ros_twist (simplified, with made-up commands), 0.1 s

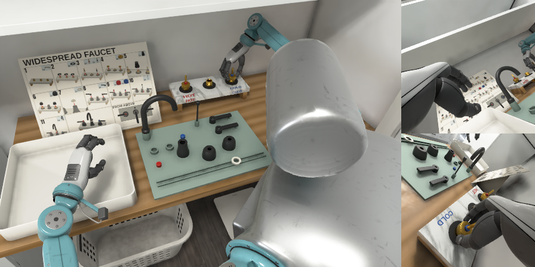R 537 -539 93, 0 0 -100, 48 88 0, 32, tips 15 24 124, 21 71 125, 4 70 126. L 588 109 148, 35 -78 -52, -37 39 -84, 40, tips 15 -19 124, 21 -75 125, 4 -74 125. Base. Camera 81 375 709, 40 -60 -69, -82 -57 2

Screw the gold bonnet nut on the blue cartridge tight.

right_twist: {linear: {x: 0.000, y: 0.000, z: 0.000}, angular: {x: 0.00, y: 0.00, z: 0.00}}
right_gripper: {position: 0.014}
right_thumb: {thumb_x: 0.005, thumb_y: 0.073, thumb_z: -0.017}
right_index: {index_x: 0.000, index_y: -0.036, index_z: -0.008}
right_middle: {middle_x: 0.009, middle_y: -0.036, middle_z: -0.011}
left_twist: {linear: {x: 0.000, y: 0.000, z: 0.000}, angular: {x: 0.00, y: 0.00, z: 0.00}}
left_gripper: {position: 0.040}
left_thumb: {thumb_x: 0.000, thumb_y: 0.000, thumb_z: 0.000}
left_index: {index_x: 0.000, index_y: 0.000, index_z: 0.000}
left_middle: {middle_x: 0.000, middle_y: 0.000, middle_z: 0.000}
cmd_vel: {linear: {x: 0.000, y: 0.000}, angular: {z: 0.00}}
